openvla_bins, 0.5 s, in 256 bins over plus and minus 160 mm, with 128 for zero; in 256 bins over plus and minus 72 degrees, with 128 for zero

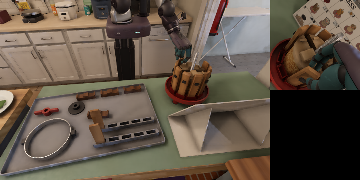R 234 -159 691, 5 74 67, 61 51 -61, 22, tips 15 28 124, 23 65 125, 6 66 125, -10 40 62, -22 39 58. Base. Camera 1415, -2 -73 -68

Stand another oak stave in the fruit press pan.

78 139 86 128 133 134 60 128 128 128 128 128 128 128 128 128 128 128 130 128 128 129 128 128 128
